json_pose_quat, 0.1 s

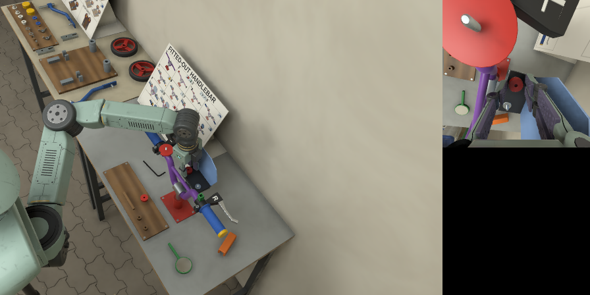R 722 62 164, 11 1 -99, 95 30 11, 34. Base. Camera 256 -554 1263, 44 45 -78, 82 -56 14
{"arm": {"position": [0.722, 0.062, 0.164], "rotation": [0.044, 0.591, 0.805, 0.037], "gripper": 0.034}, "base": [0.000, 0.000, 0.000]}

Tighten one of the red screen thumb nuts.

{"arm": {"position": [0.722, 0.061, 0.165], "rotation": [0.045, 0.585, 0.809, 0.037]}}
